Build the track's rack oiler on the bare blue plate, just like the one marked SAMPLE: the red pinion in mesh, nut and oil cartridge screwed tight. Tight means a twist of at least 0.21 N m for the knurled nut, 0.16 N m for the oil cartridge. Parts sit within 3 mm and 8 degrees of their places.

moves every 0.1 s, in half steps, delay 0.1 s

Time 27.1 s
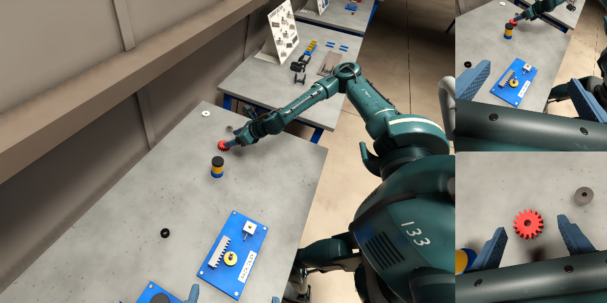C547 R516671420438571534548500588072e613601435 L515603270517545588599491485110e551627189

R478538507500520500500
R486536511500514500500
R487530510500506500500
R491520507
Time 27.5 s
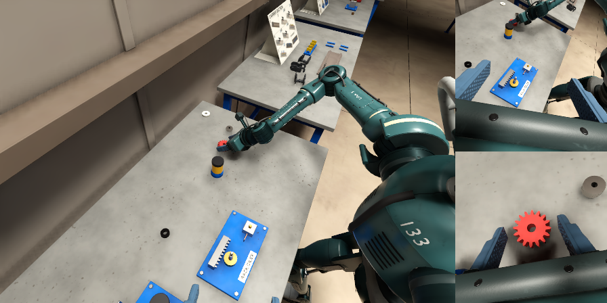C547 R511678421443571541558500581072e601603432 L515603270517545588599491485110e551627189

R495512504
R498506501
hold
hold
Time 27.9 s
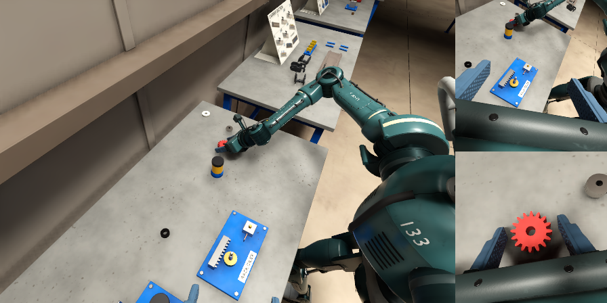C547 R510681422443571541558500581072e599604432 L515603270517545588599491485110e551627189

R500500500500500500472
hold
hold
hold
